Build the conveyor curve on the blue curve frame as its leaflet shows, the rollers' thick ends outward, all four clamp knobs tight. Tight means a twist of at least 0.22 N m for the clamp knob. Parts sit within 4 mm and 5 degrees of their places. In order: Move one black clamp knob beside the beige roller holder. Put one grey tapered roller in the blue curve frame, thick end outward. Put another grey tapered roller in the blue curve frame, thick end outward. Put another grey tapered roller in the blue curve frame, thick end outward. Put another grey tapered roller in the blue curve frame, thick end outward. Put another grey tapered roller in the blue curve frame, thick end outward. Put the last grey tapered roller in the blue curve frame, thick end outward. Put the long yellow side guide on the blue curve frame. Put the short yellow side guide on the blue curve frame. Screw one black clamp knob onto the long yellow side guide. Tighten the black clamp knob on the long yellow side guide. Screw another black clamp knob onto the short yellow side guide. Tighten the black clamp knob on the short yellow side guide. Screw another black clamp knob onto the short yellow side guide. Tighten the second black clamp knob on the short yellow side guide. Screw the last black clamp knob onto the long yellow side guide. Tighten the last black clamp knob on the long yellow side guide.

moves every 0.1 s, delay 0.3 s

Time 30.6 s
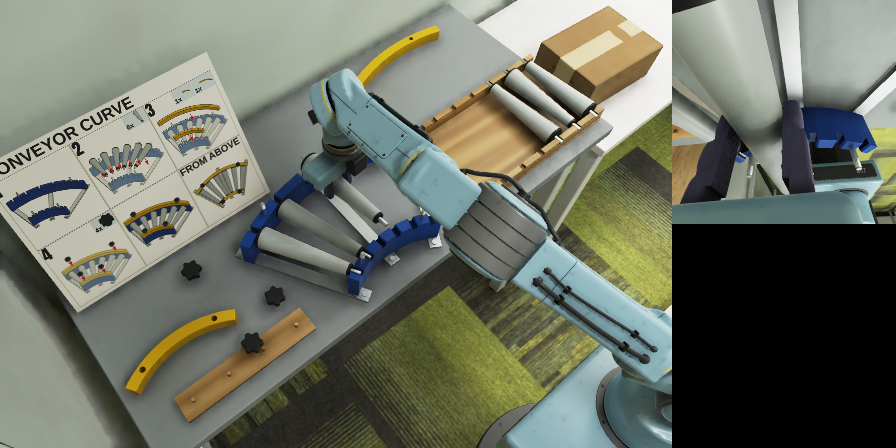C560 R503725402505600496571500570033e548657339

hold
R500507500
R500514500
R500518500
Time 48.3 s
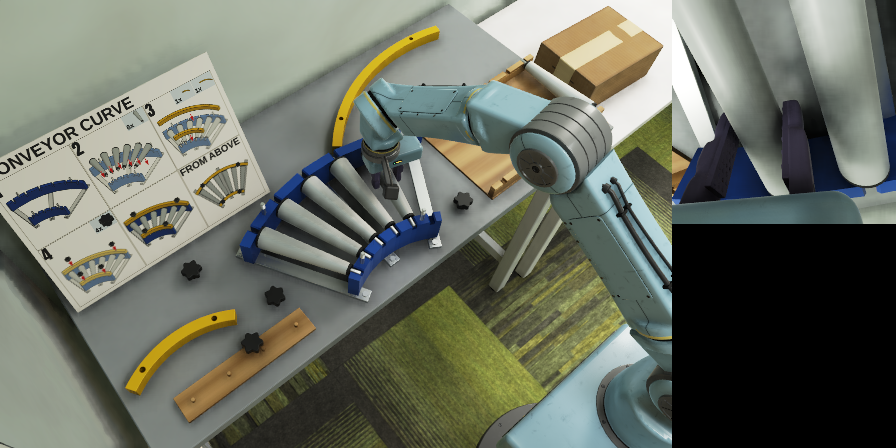C560 R520740413503600494408500461037e571650367

R499489500
R500479501500502500500
R511472508500509499500
R525471517500519499500
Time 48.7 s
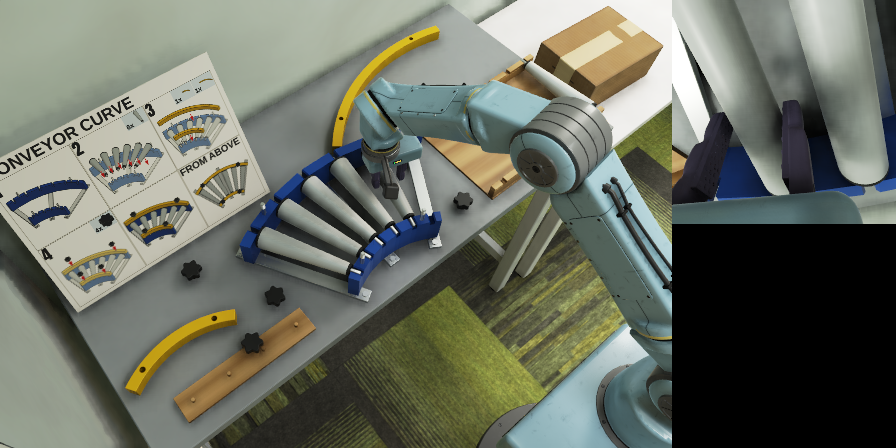C560 R520739413503600494408500461041e571650367

R540482526501531499500
R551497532501539498500
R556504535501542498500
R557505535502542499500
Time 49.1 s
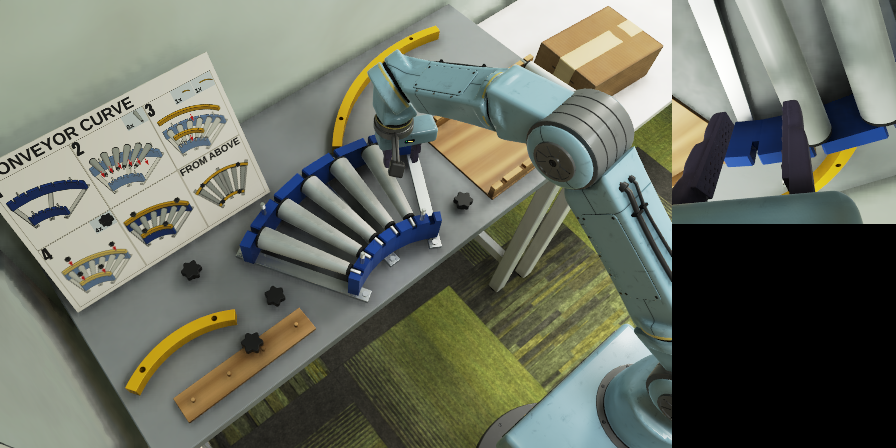C560 R525729417503600494403501476041e575645365

R557505535502543499500
R556504535501543498500
R556504535501542498500
R556505535502542499500
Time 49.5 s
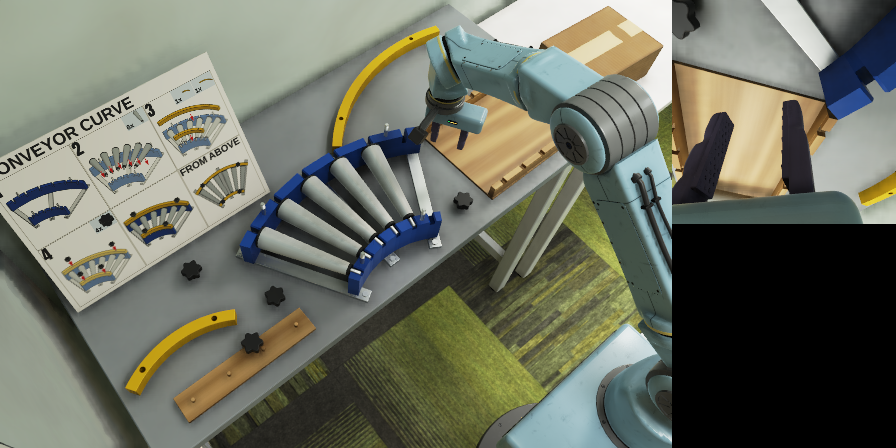C560 R551729434502600496410503544041e582642369

R556505535502542499500
R555505535501542499500
R555504535501542500500
R556504535501542500500
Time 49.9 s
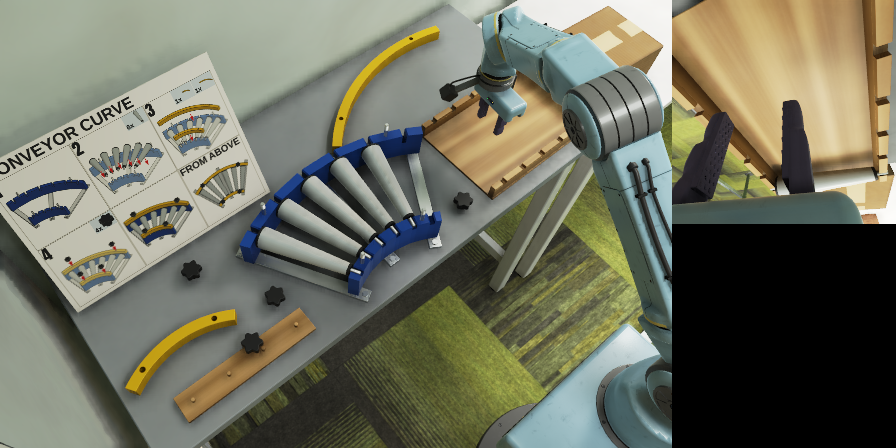C560 R576731450501600497457504590041e588646377

R557505535501542499500
R555505534502541499500
R552505532502540500500
R547504529501535500500
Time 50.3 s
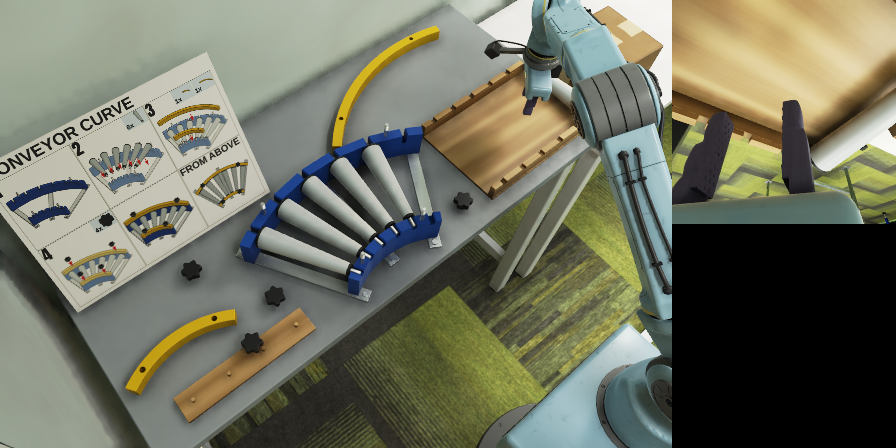C560 R600733466501600497520503598041e595655389

R534503522501526500500
R522502514501517500500
R510500506501508500500
R503500502
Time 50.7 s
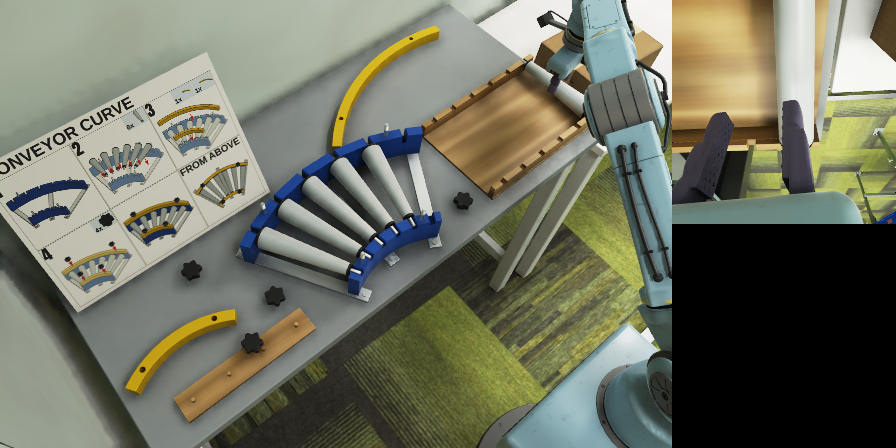C560 R619735479500600498566501575041e607669400

R500500500
hold
R500501500
R500506501
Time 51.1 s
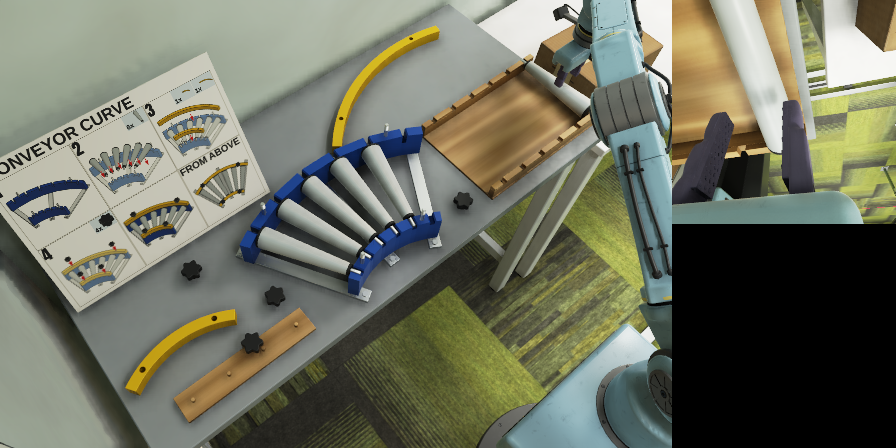C560 R625735483500600499577500563041e612674403

R500513501
R500519500
R500520500
R500519500
R500515500500500501460
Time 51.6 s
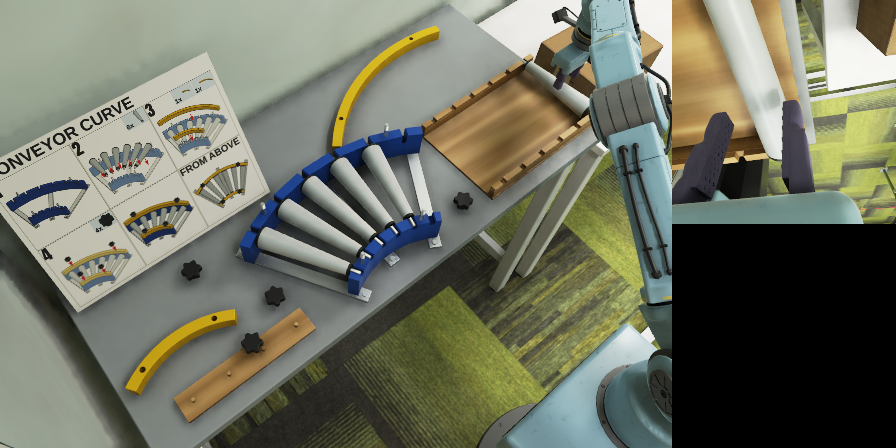C560 R625738483500600499577500563041e612675404

R499508499
R499502499
hold
hold
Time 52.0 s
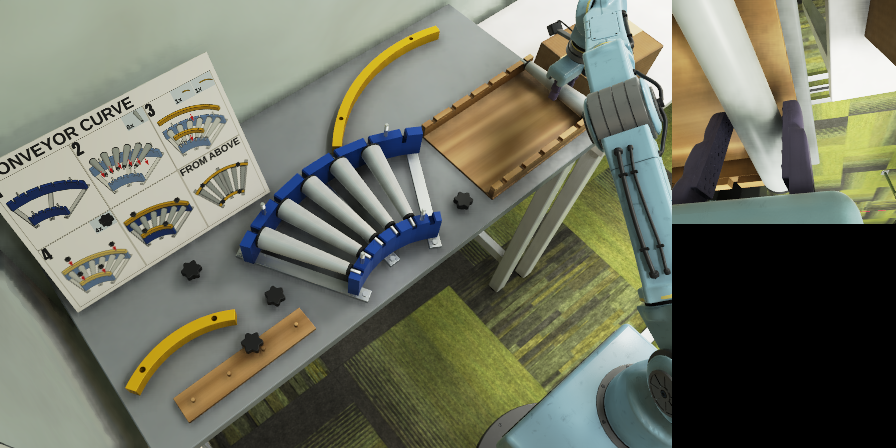C560 R625746483500600499577501564041e611678405

hold
hold
hold
R500489499
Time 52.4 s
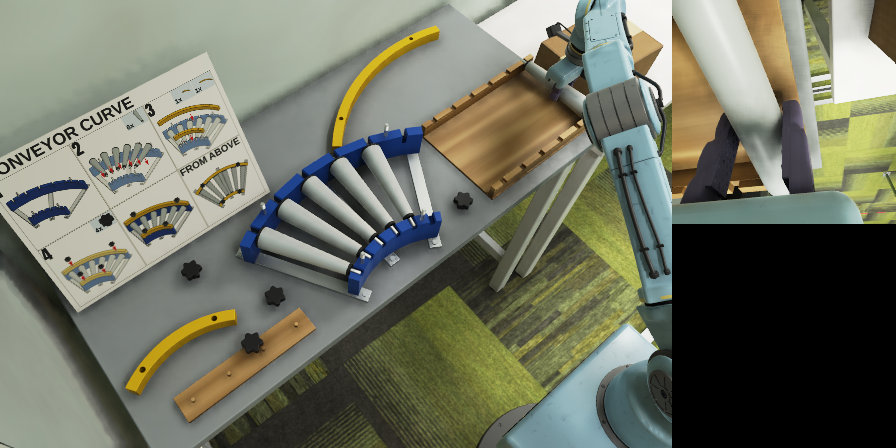C560 R625747483499600499577501564033e611678405

R497478497500498499500
R484468490500488500500
R470464481499476500500
R458470471499466500500
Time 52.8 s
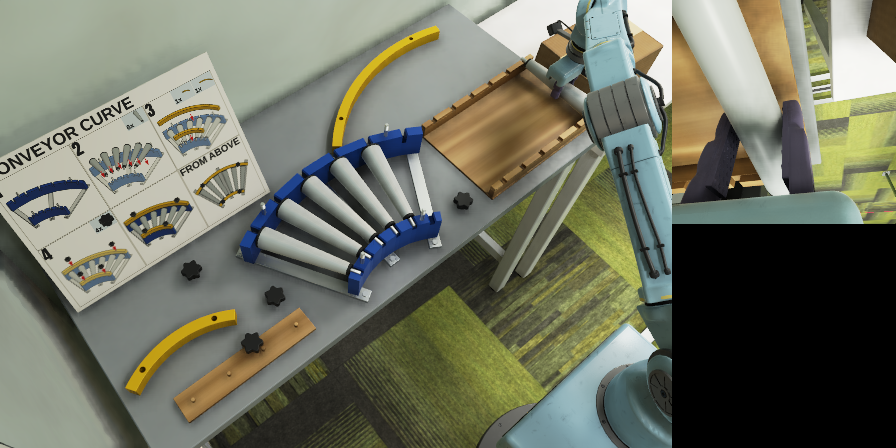C560 R625745483499600499577501564033e611677404

R449481465499459500500
R445490464498456500500
R444493463498454500500
R445494463498455500500
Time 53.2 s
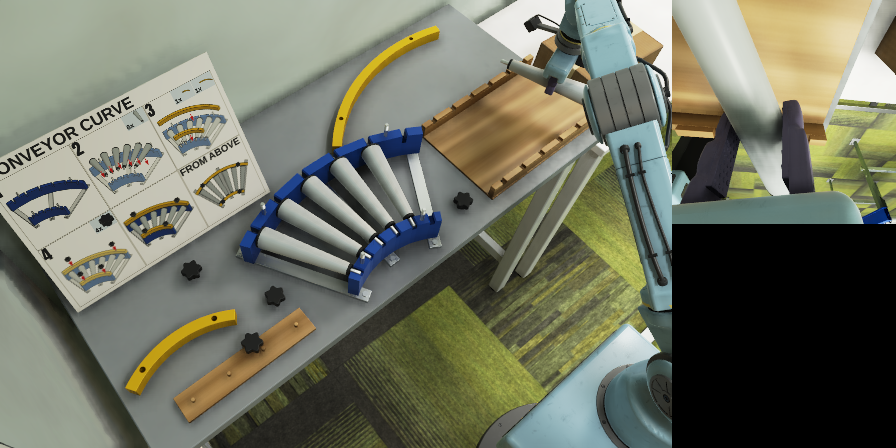C560 R611731473500600499545501589033e603663396

R445495463498455501500
R445495463498455501500
R446495463498456501500
R445495463498456501500
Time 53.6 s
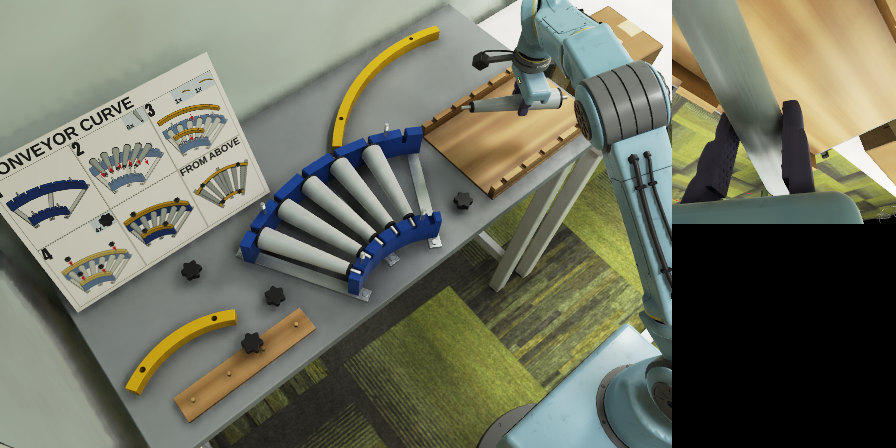C560 R590728458501600497486503599033e593649383

R446495464499456501500
R444495463499455502500
R446497463498456502500
R451500467498459501500
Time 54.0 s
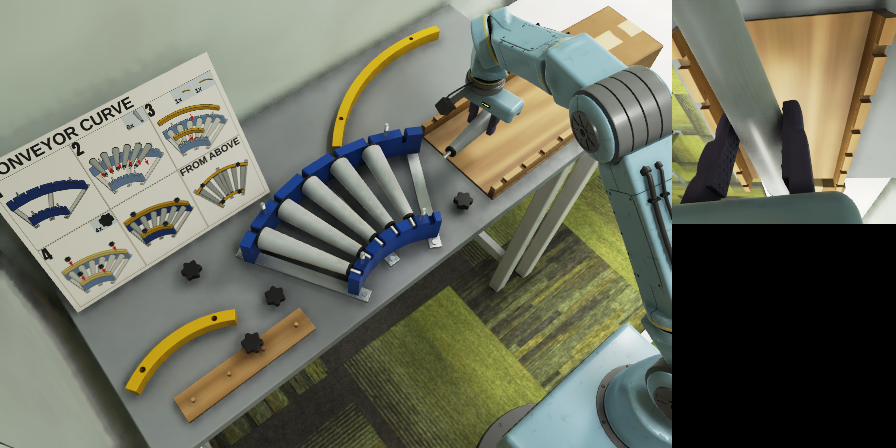C560 R567726441502600495426504568033e588641372

R456503470498464501500
R468507478499475502500
R481509488500485501500
R492506495500493501500
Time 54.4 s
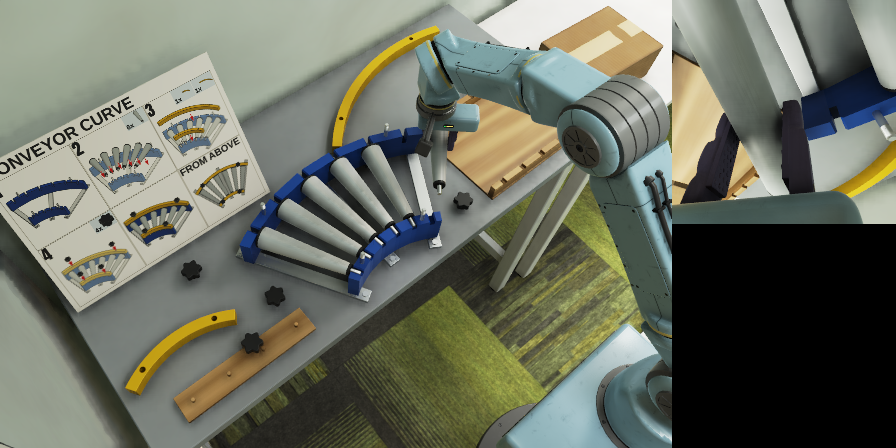C560 R541725423503600494400503500033e583639366

hold
hold
hold
R500507500
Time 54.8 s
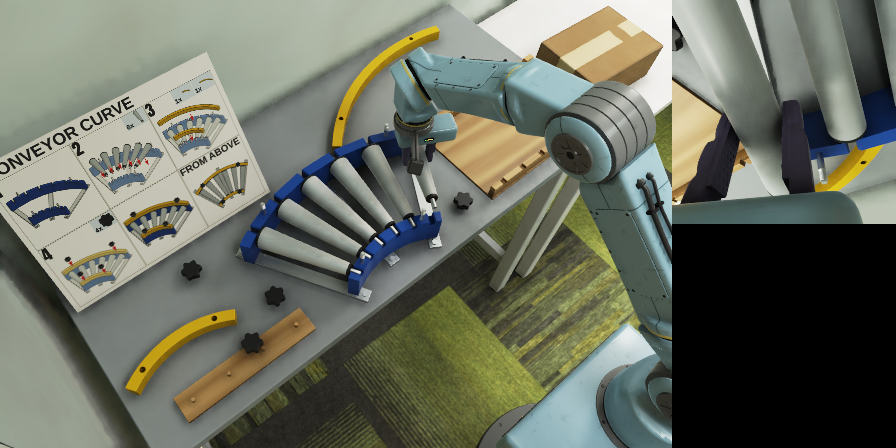C560 R534728418502600494402501479033e579641365

R500514500
R500519500
R500519500
R500518500
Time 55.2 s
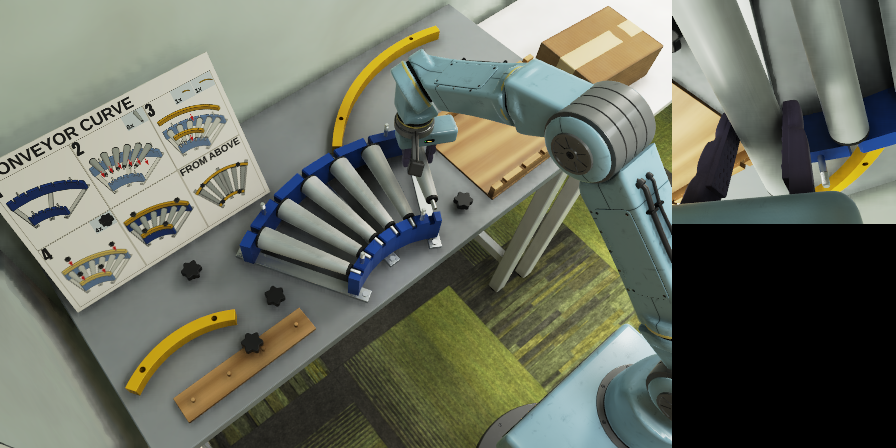C560 R534730418502600494402501480033e579641365

R500515499
R501508499
R500502500
hold
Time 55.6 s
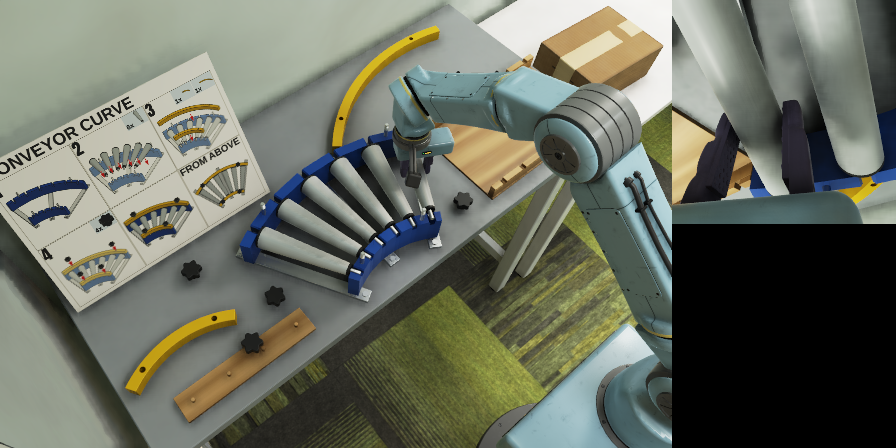C560 R534738418502600494402501479033e577644367

hold
R500500500500499500510
R500500500500499500508
hold
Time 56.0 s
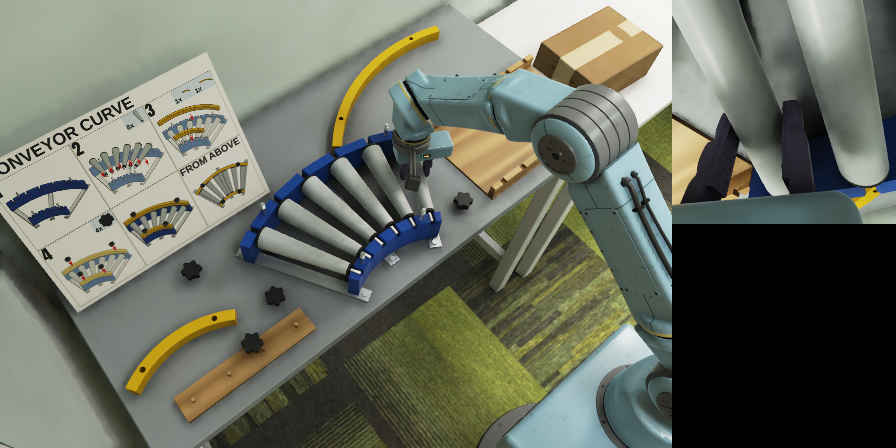C560 R534740418502600494402501480033e577645368

hold
R500499500
R499491500
R498480501500500500494
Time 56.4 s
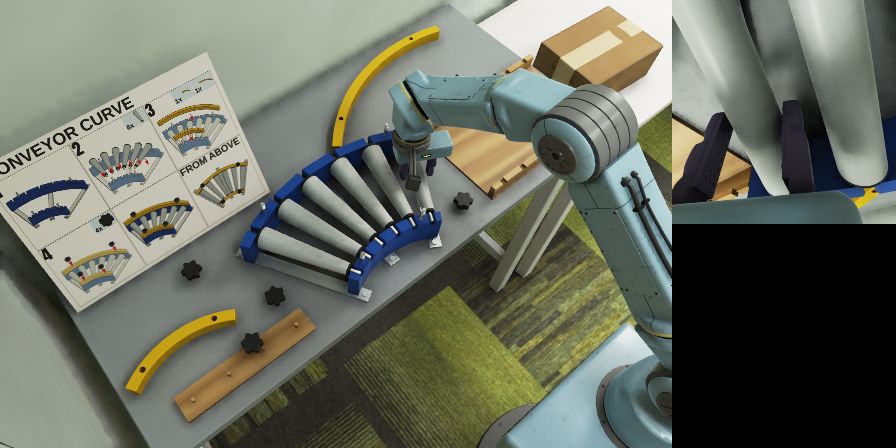C560 R534740418502600494402500479041e577645368

R497466504501496501500
R496457509502489502500
R494460517505477503500
R491472525507467504500
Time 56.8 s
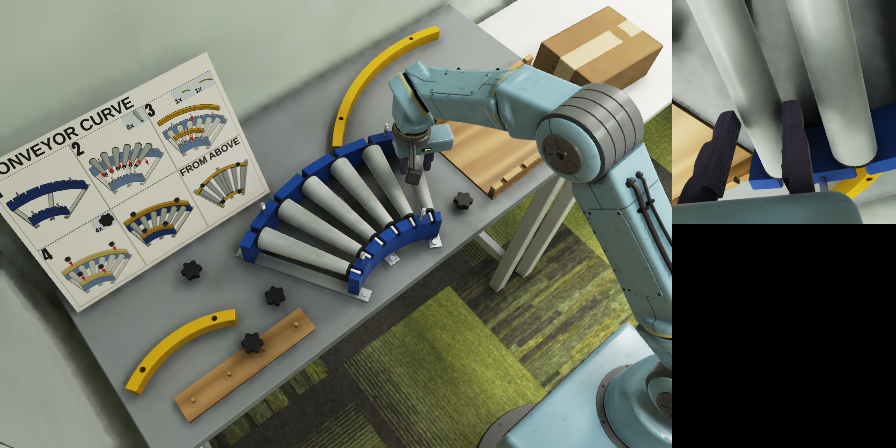C560 R533734418502600494402500478035e578644367

R489484530509462503500
R489492530510460503500
R488499529511460502500
R489502530512461500500
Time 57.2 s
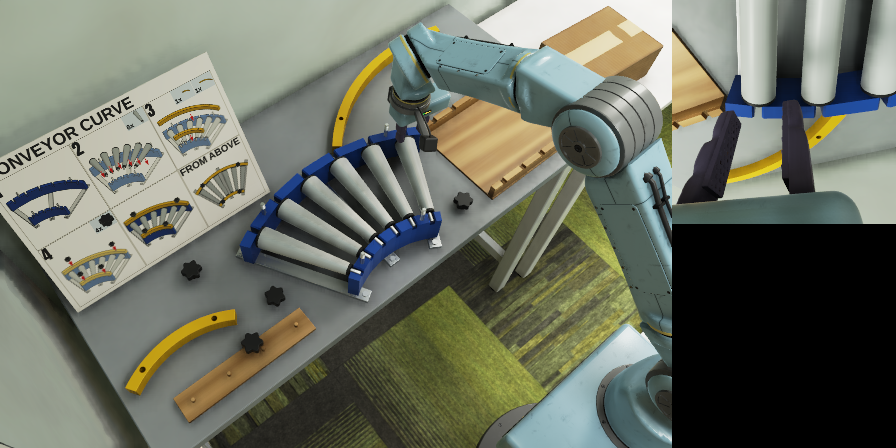C560 R530719427497600502418499443035e582641367

R489504530513461499500
R489506530513461498500
R489508530514461497500
R488510530515461496500
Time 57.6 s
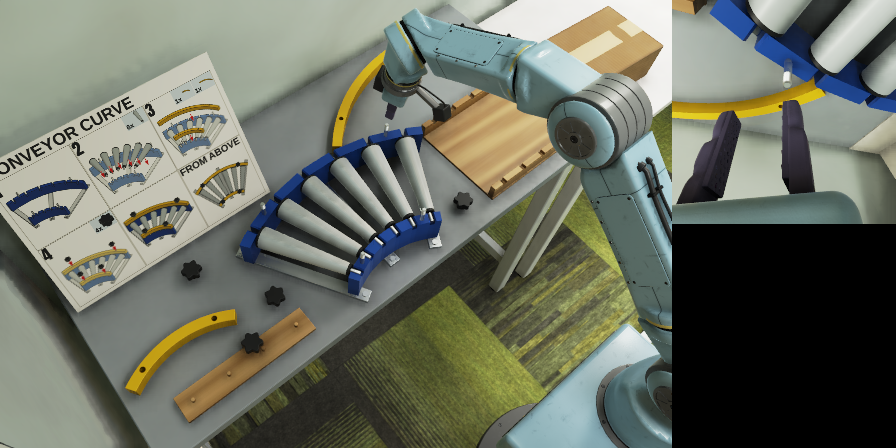C560 R524718440491598514466510407035e583646374

R489511530516462494500
R489513530516463493500
R489517529517463492500
R490521529517465491500
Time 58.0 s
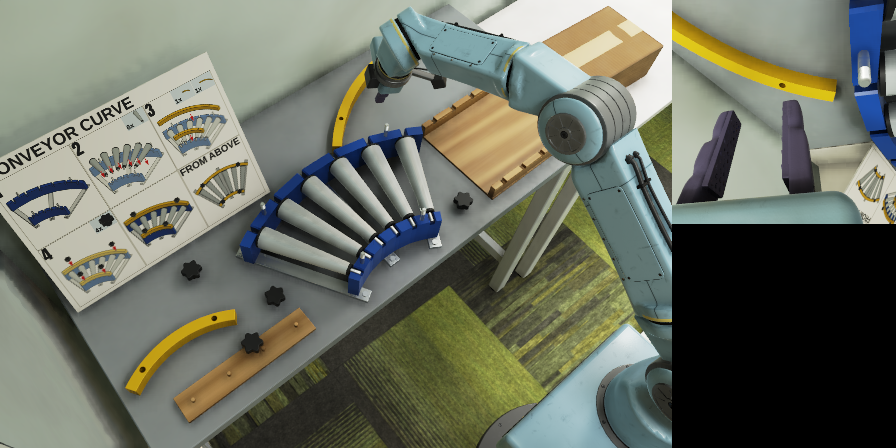C560 R519721453483595527524530408035e584654381

R489528527516468491500
R491533522514474492500
R494532514510483494500
R497524506504492497500
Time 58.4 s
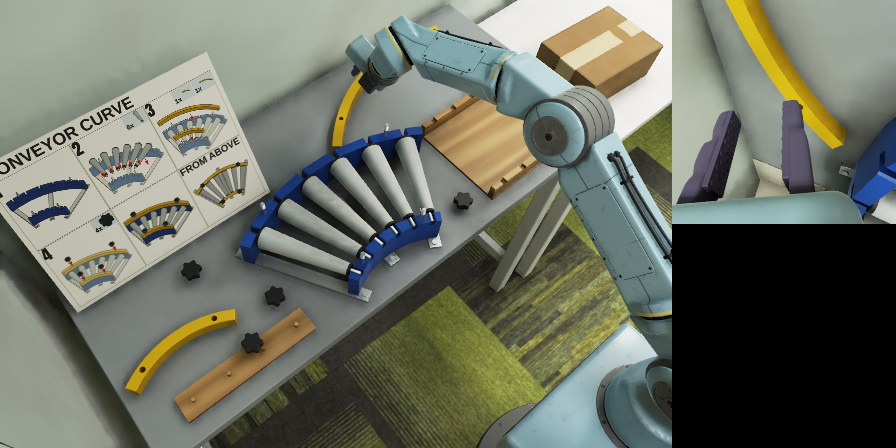C560 R514729466476589539571543444035e582665388

R499513502
hold
hold
hold
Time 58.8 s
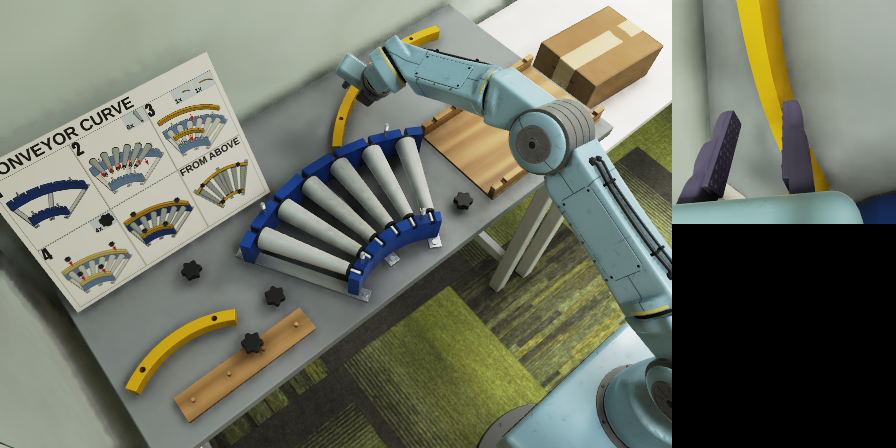C560 R512740471474586543584542467035e581675392

R498509504
R495517508501500501500
R493521510
R494517509500500500465
R496510506
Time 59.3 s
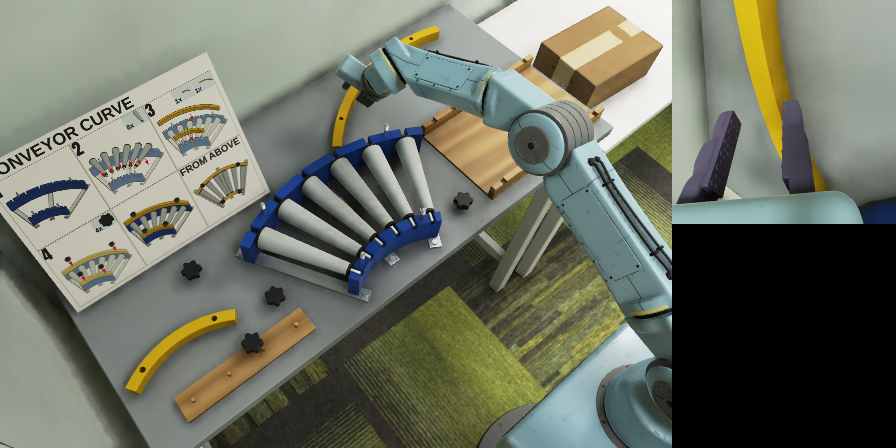C560 R512741471473586543584543466035e580678392

R497503502
R498499500
hold
hold
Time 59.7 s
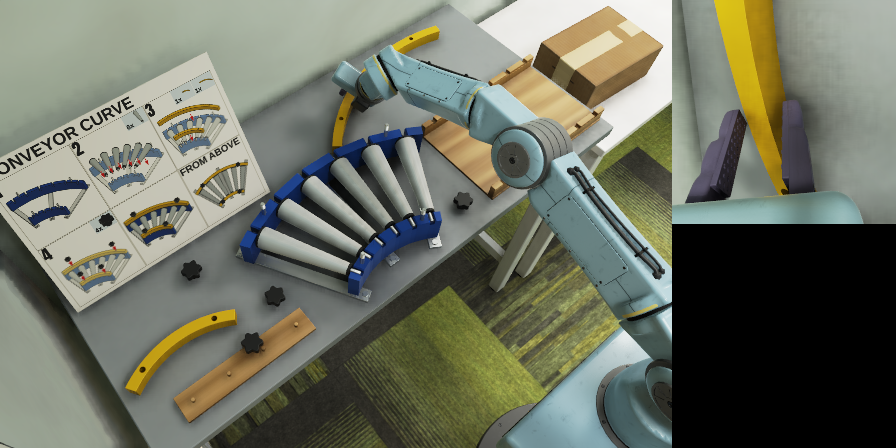C560 R509749476473586543584543466027e577688394

hold
R500502500
hold
hold
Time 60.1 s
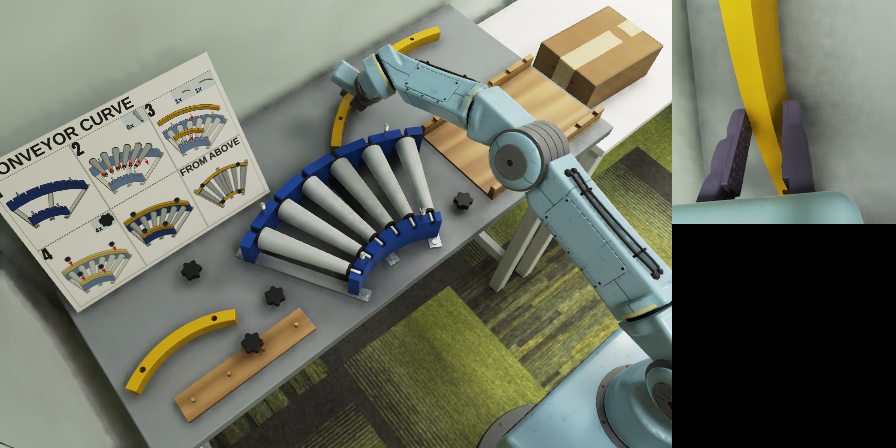C560 R509749476473586543584543467025e576689394

R500492500
R500481500
R500471500
R500467499
R502463495499501500500
R504461490498502498500
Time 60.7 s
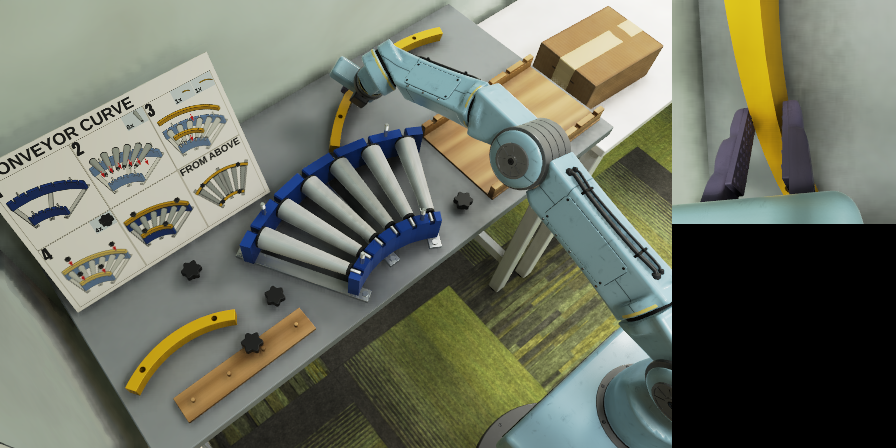C560 R509746476474586544584542467022e576687393

R506467484497504495500
R507474479496505493500
R507480476496505493500
R507485477495505493500
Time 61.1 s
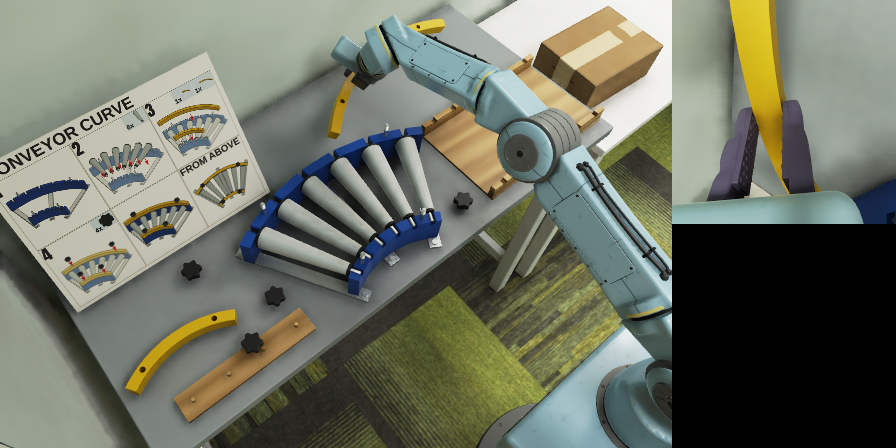C560 R510729473475587542584541464019e577679391

R507488477495505492500
R506490478496505492500
R505492479496505493500
R505494484497504494500
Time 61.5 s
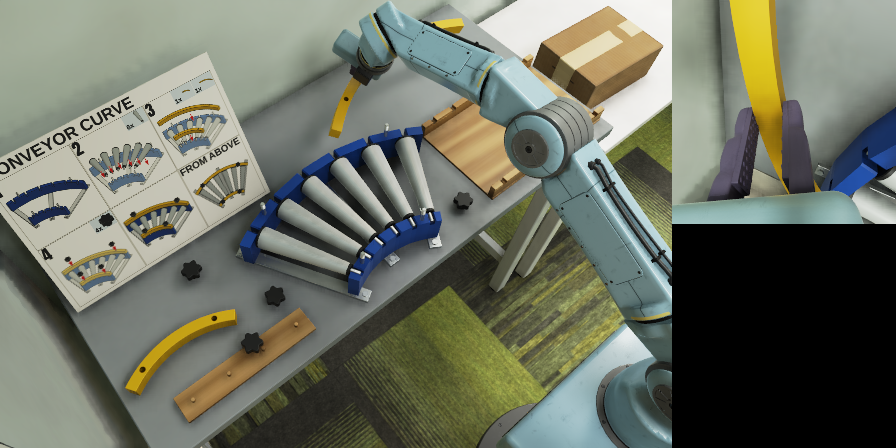C560 R513720464487592537584530455019e576668386

R503496491499502496500
R501498497
R500500499500500499500
hold
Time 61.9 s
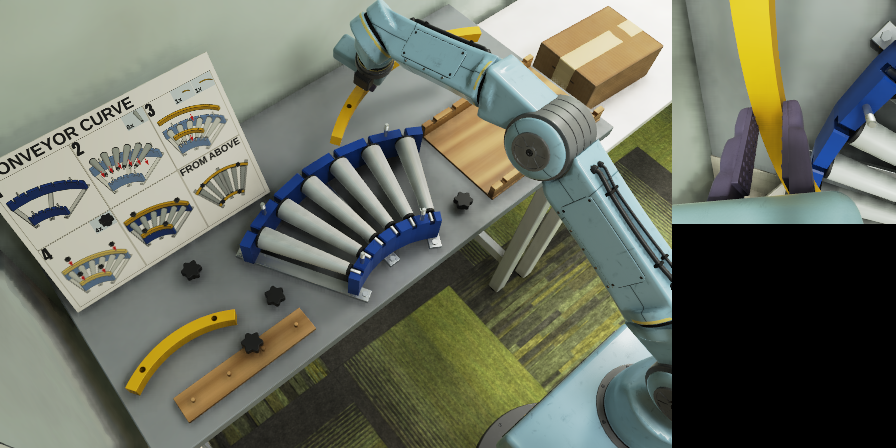C560 R516717455499595532583519447019e574663381

hold
hold
B500506500
B500518500
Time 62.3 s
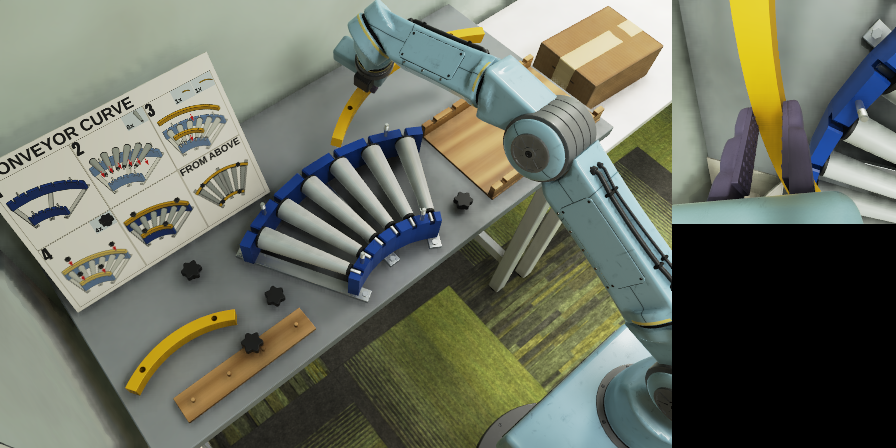C560 R516717454501595532583517447019e574663381

B500532500
R499499499501500499500 B500544500
B500553500
R499499499 B500557500
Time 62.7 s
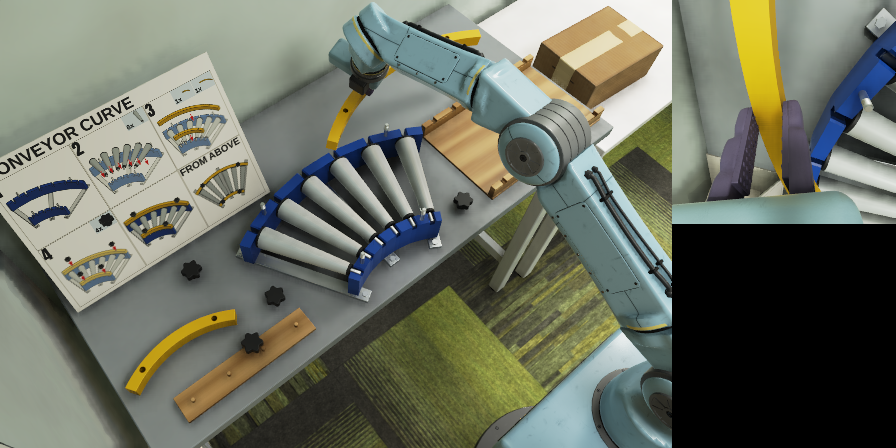C560 R513717451501595532583517447019e572663379

B501559500
B501557500
B499553500
B499544500
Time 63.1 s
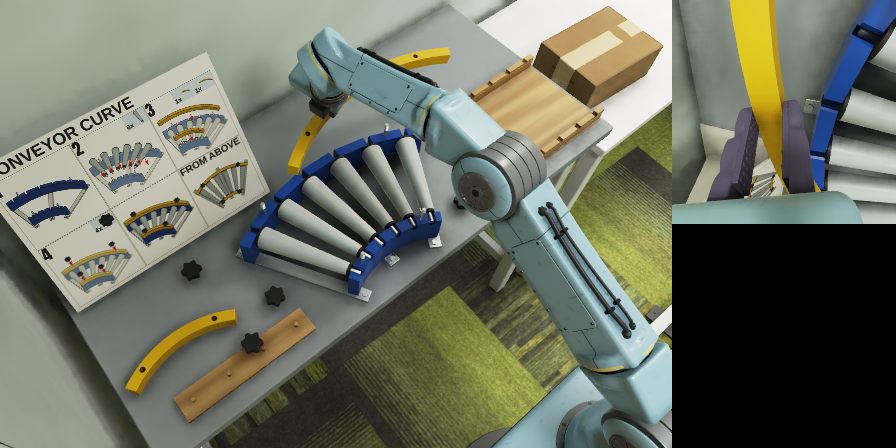C560 R494716436501595532583517447019e554663364

B501534500
B501522500
B500509500
hold
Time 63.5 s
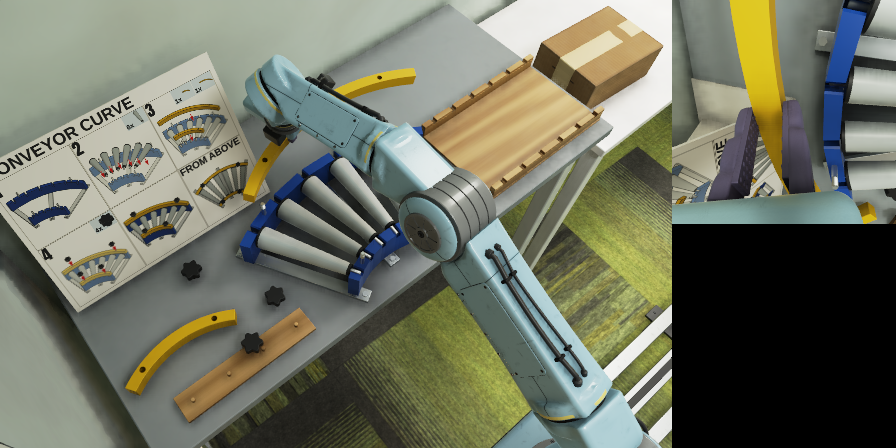C560 R477716422501595532583517447019e536663349

hold
hold
hold
hold
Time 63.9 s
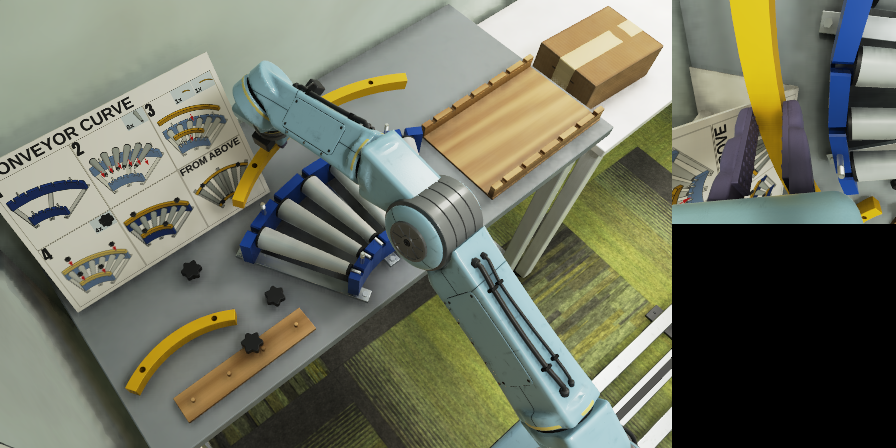C560 R474716420501595532583517447019e531663346

R502498494499501498500
R503497487498503496500
R504496483498504494500
R505497481498504493500
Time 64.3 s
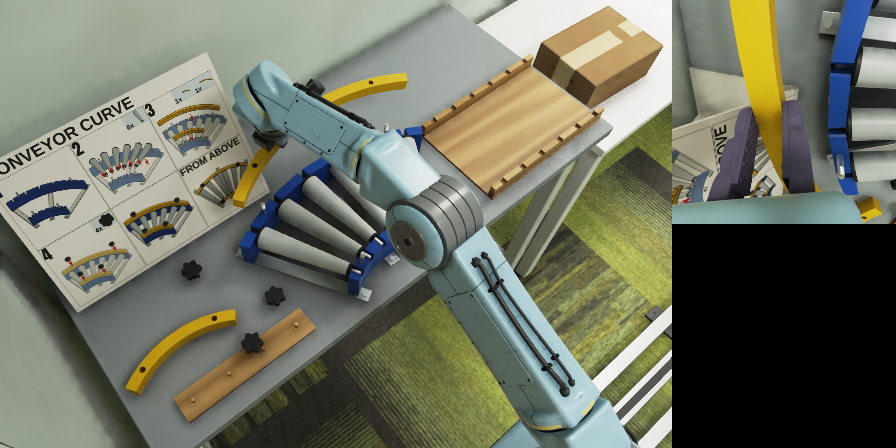C560 R474716420501595532583517447019e532663346

R506497481497504493500
R505496481497504494500
R505497483498504494500
R504496486499503495500
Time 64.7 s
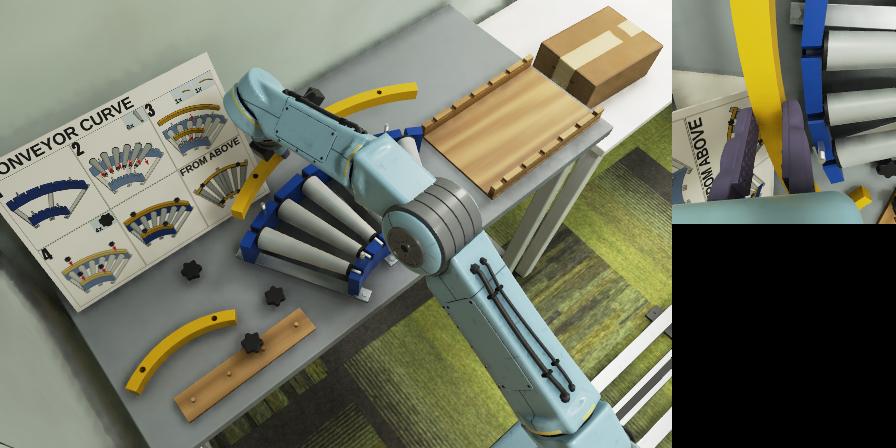C560 R476715412511595528581508441019e530659343

R502498492499502497500
hold
R500500499
hold
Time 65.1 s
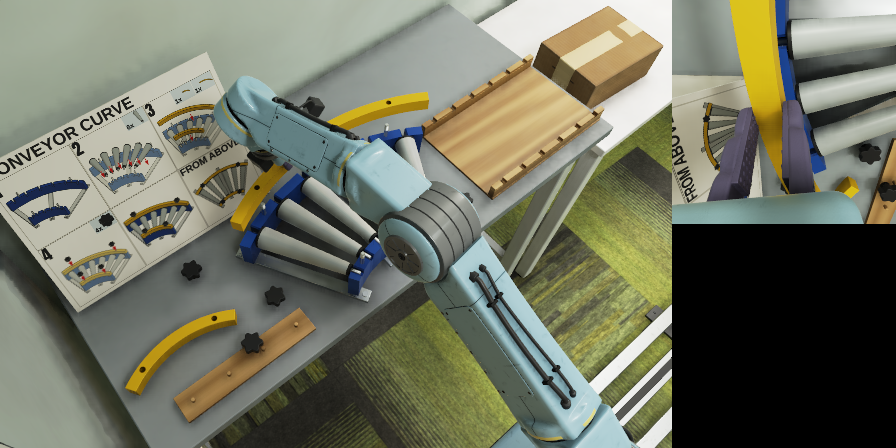C560 R478714406519595525578500437019e529656339

hold
R500503501500499500500
R501507501499499501500
R501509501499500502500
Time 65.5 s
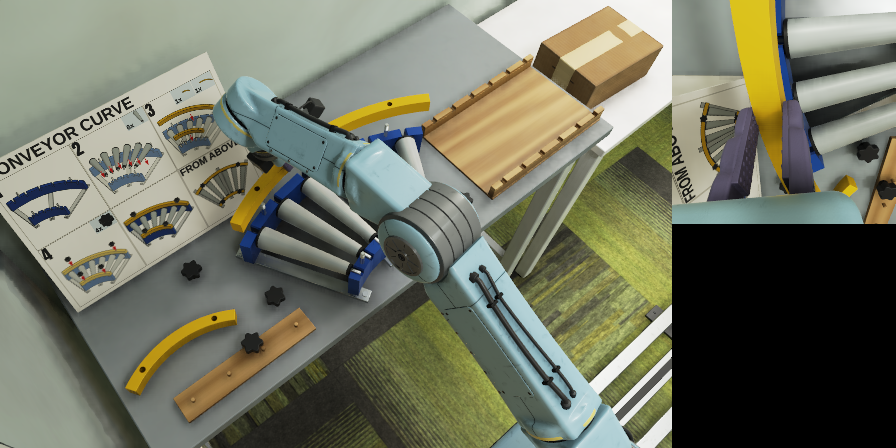C560 R478714405520595524577500437019e529656339

R501509501500499502500
R501508501499499501500
R501507500499500501500
R501507500
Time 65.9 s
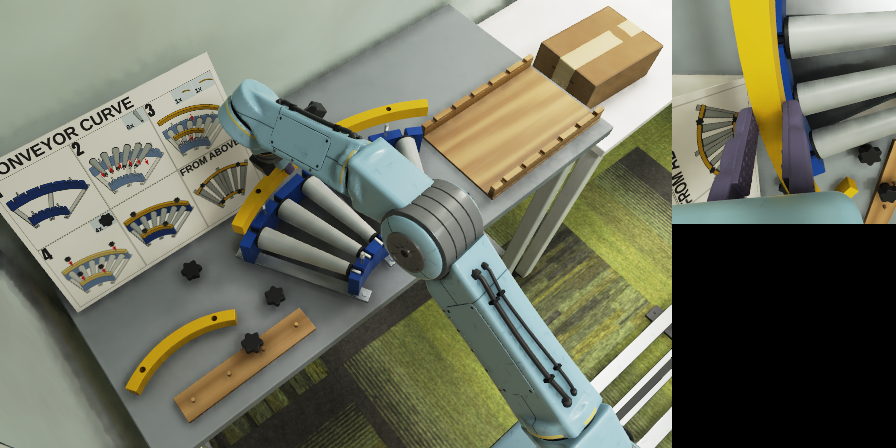C560 R478717405518596522578500437019e530656340

R501505500
R500505500
R500505500
hold
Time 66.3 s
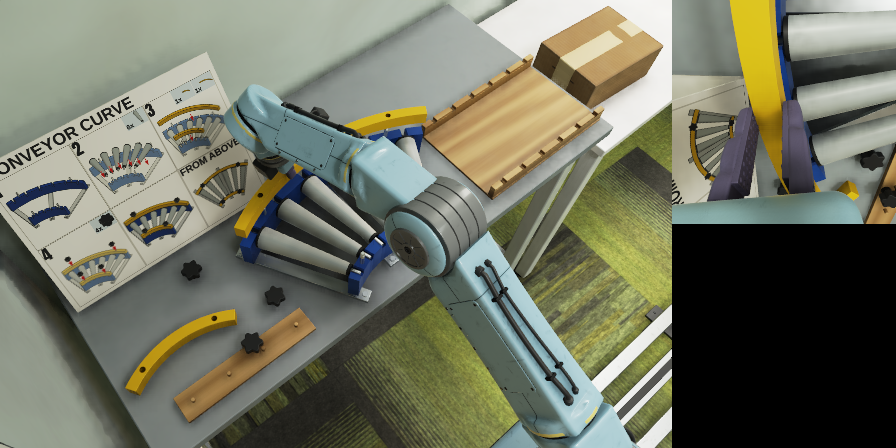C560 R479721405515596521578501438019e531656341

hold
hold
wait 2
R501499500
hold
